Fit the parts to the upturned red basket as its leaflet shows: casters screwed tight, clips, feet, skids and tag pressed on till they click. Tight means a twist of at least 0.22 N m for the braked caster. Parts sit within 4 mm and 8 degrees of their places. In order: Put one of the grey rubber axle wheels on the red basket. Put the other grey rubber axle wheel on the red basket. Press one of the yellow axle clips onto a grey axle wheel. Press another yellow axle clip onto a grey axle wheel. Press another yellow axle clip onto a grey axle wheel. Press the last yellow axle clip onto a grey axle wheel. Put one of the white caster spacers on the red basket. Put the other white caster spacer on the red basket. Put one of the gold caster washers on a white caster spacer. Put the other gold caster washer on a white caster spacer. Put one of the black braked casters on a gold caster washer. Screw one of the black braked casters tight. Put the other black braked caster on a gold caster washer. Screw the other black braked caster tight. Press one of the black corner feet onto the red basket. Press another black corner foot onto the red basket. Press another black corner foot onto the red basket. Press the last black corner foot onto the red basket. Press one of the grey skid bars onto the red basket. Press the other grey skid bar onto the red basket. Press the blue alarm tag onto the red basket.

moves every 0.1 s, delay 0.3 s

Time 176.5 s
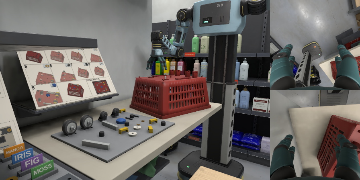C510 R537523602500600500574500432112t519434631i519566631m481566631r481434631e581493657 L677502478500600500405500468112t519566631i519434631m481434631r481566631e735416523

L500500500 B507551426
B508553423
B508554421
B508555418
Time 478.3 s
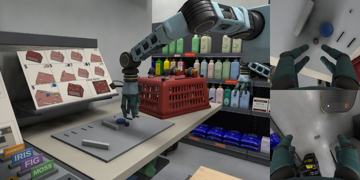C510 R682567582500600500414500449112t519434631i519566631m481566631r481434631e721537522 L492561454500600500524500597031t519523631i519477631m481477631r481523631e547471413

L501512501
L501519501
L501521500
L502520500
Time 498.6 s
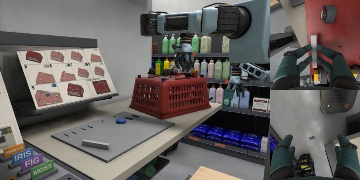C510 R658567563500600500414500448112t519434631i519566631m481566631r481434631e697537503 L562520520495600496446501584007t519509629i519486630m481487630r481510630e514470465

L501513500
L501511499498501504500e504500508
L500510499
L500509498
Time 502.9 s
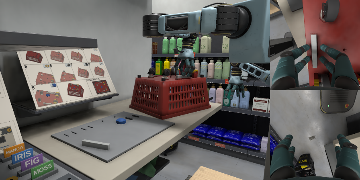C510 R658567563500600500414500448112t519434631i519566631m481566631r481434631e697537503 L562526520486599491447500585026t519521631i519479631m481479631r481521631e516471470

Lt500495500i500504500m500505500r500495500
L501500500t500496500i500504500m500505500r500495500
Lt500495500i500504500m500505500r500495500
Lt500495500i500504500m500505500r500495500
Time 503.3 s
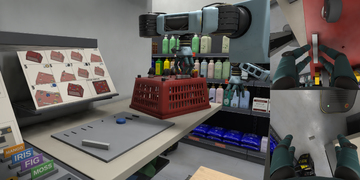C510 R657567563500600500414500448112t519434631i519566631m481566631r481434631e697537503 L562524519499600500448500585019t518517631i519482631m481483631r481517631e512472462

Li500504500m500505500r500495500
Lt500495500i500504500m500505500r500495500
Lt500495500i500504500m500505500r500495500
Lt500495500i500504500m500505500r500495500
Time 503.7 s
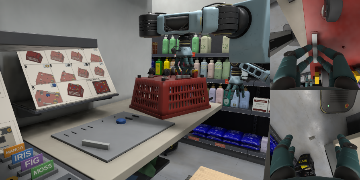C510 R658567563500600500414500448112t519434631i519566631m481566631r481434631e697537503 L563524519500600500448500585009t518511631i519486631m481488631r481512631e512472462

Li500504500
L500501499i500504500
L500503499i500505500
L501505499t500497499i500503499m500506498r500494498
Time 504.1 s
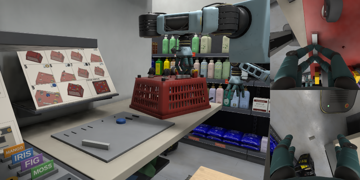C510 R658567563500600500414500448112t519434631i519566631m481566631r481434631e697537503 L563524519500600500448500585000t518506631i519490631m481493631r481507631e512472462

L501507499t500488494i500516491m500519490r500481490
L501507499t500481489i500527483m500530481r500471481
L500508499t500476484i500535474m500537472r500463472
L500508499i500533475m500536472r500465473
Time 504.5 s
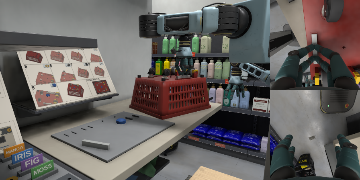C510 R658567563500600500414500448112t519434631i519566631m481566631r481434631e697537503 L563525519500600500448500585000t518505631i519492632m481493632r481507632e512473462

Li500534475m500537472r500465473
L500505499t500476484i500535474m500537470r500464472
L500501499i500535473m500538469r500463471
L500498499t500475483i500536472m500539468r500463470
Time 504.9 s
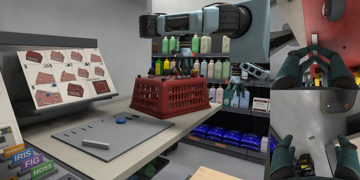C510 R658567563500600500414500448112t519434631i519566631m481566631r481434631e697537503 L563525519500600501447499585000t518503630i519493630m481495632r481504631e512473462

Lt500475482i500537470m500540466r500462468
Lt500474481i500538469m500540465r500461467
L500498499
hold
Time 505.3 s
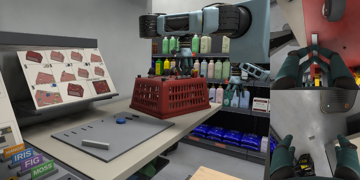C510 R658567563500600500414500448112t519434631i519566631m481566631r481434631e697537503 L563525519500600500447500585000t518503630i519493630m481495632r481504630e512473462

Lt500474482
L501497499
L501492499
L499485496t500477484i500535473m500537469r500464471
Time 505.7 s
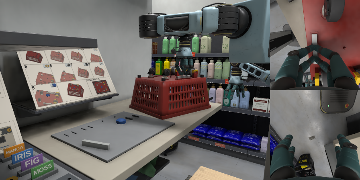C510 R658567563500600500414500448112t519434631i519566631m481566631r481434631e697537503 L563525519500600500448500585000t518502630i519493630m481495631r481504630e512473462

L494478490500501500500t500491493i500520487m500521485r500481486
L486473479500503500500t500511500i500496498m500495497r500506498
L476470466500505500500t500519502i500485501m500483500r500518501
L464473456500507500500t500517502i500484502
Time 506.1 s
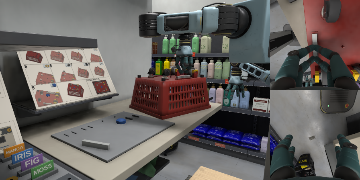C510 R658567563500600500414500448112t519434631i519566631m481566631r481434631e697537503 L562522519500600500448500585000t518503630i519493630m481495631r481504630e512472462

L454481450499509500500
L447492449499511500500
L443505452499512500500
L442516454499513501500r500501500
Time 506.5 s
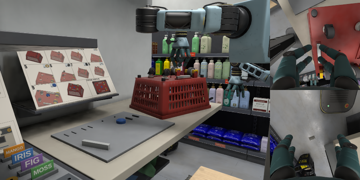C510 R658567563500600500414500448112t519434631i519566631m481566631r481434631e697537503 L553512508500600501453499588022t518520631i519482631m481482631r481518631e509469449

L443524454499514501500
L445527452499515501500
L449528448499515501500
L452528444499515501500e533497444
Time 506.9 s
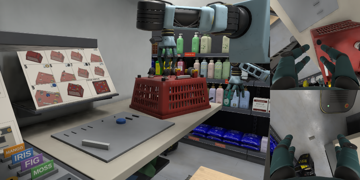C510 R657567563500600500414500448112t519434631i519566631m481566631r481434631e697537503 L533514491501600501466499594028t518522631i519478631m481478631r481522631e510470422

L455528441500515501500e536498449
L458527440500515501500e537498456
L459527439500516501500e535496464
L459528439499516502500e532495470
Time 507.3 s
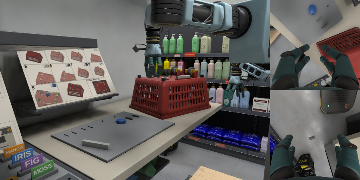C510 R657567563500600500414500448112t519434631i519566631m481566631r481434631e697537503 L515524474501600500484500599028t518522631i519478631m481478631r481522631e519470399

L459528439499515502500e527497477
L459529439499515502500
L459529439500514501500
L459529439500514501500
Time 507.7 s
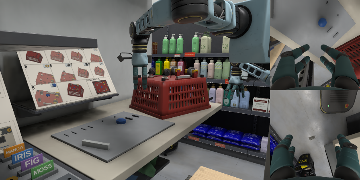C510 R657567563500600500414500448112t519434631i519566631m481566631r481434631e697537503 L500534453501600501503499600028t518522631i519478631m481478631r481522631e531469386

L459529439499513501500e504503497
L459529440499512502500
L459529440499511502500
L462528444499510501500
